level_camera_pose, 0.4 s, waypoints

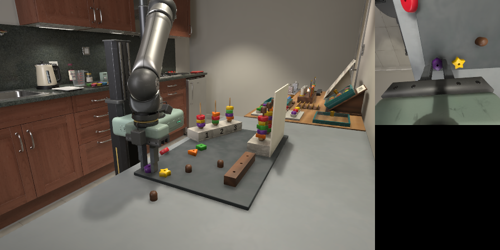R -110 289 591, 0 100 0, 87 0 -49, 24. Base. Camera 314, 0 28 96, 100 2 0
R472572398500600500587500451024 B500500500

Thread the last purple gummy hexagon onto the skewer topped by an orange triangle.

R477563405500600500582500443023
